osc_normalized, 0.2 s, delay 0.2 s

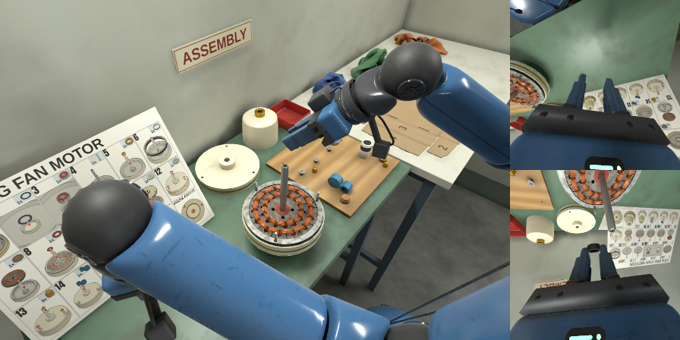R 462 13 262, 66 23 -72, -32 95 0, 20. L 440 340 176, 13 -7 -99, 50 87 0, 34. Base. Camera 198 373 618, 51 -49 -71, -72 -70 -3

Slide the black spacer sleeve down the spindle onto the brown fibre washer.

[-0.008, 0.037, -0.054, -0.002, -0.004, -0.037, 1.00, 0.000, 0.000, 0.000, 0.000, 0.000, 0.000, 0.28, 0.000, 0.000, 0.000]
